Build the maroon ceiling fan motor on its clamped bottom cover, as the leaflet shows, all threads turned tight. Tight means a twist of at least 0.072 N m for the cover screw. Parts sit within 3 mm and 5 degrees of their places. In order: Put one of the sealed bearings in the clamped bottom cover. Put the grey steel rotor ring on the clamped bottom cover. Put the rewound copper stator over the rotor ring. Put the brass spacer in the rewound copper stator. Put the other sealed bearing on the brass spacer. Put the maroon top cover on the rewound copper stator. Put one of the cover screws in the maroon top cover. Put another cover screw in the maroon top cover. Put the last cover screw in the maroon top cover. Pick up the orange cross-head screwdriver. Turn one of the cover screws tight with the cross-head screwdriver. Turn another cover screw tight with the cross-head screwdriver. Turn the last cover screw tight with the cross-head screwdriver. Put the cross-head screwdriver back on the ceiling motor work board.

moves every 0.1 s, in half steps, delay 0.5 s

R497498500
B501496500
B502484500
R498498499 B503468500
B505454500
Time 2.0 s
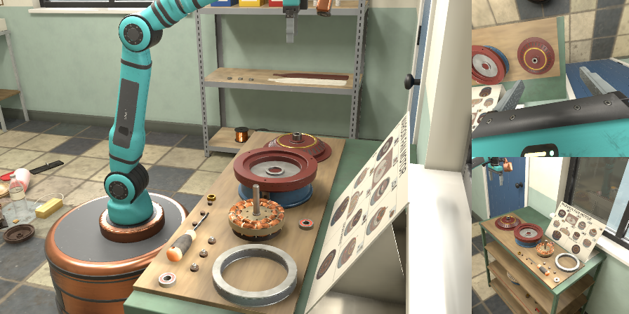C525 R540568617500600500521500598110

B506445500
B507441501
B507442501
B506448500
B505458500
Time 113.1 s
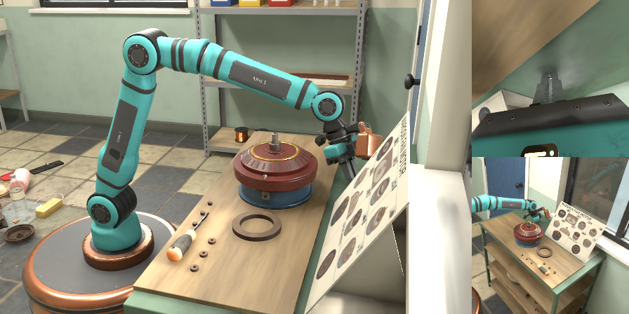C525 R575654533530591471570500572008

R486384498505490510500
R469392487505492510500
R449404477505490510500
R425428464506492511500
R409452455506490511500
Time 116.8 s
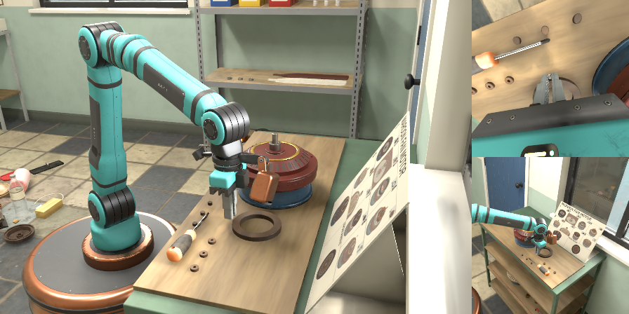C525 R491648490500600500538500593008

hold
hold
R497496503
hold
hold
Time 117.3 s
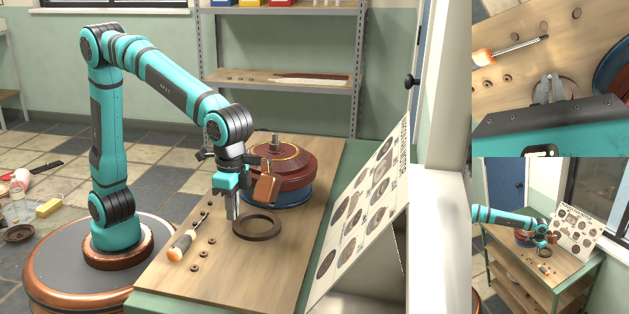C525 R492648489500600500538500593008

R500496503
R502496501
R504496501
hold
R504496501
R504496498
R506496500
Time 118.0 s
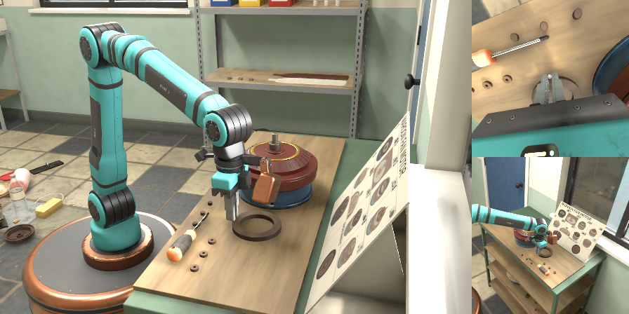C525 R492649489500600500538500593008

R506498500
hold
hold
R500496500
hold
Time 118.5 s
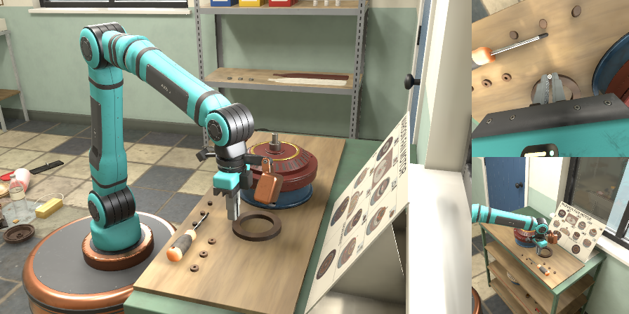C525 R493648489500600500538500593008

hold
R496482502498498499500
R496466505
R508442515499492502500
R525424527499486504500
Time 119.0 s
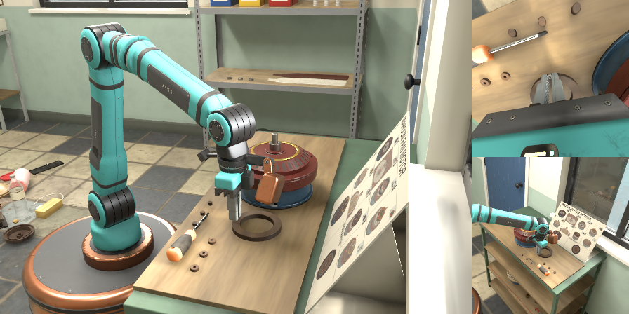C525 R493648489500600500538500593008

R541414538499480507500
R550408543499478507500
R556410551499478507500
R562414557499478507500
R567422561500478506500
